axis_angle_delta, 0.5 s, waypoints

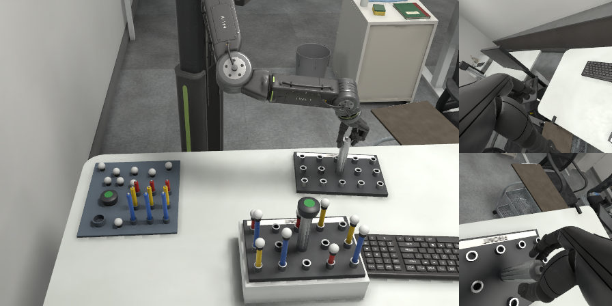R 513 -223 127, -9 -17 -98, 48 86 -19, 39, tips 12 14 104, 20 64 105, 6 65 105, -9 34 56, -18 33 50. L 565 -67 613, 0 0 -100, -100 0 0, 81, tips 13 10 103, 18 -89 104, 3 -90 105, -11 -90 102, -24 -88 86. Base. Camera 677 -1301 957, -35 68 -64, 89 46 1

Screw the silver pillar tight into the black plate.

right position: -0.1 0.0 0.2; rotation: -0.12 0.00 0.99 67.7; gripper: 3.4; thumb: 0.0 0.4 0.0; index: 0.0 -0.4 0.0; middle: 0.0 -0.4 0.0; little: 0.0 0.0 -0.1
left position: 0.0 0.0 0.0; rotation: 0.33 0.91 -0.26 0.1
base: 0.0 0.0 0.0
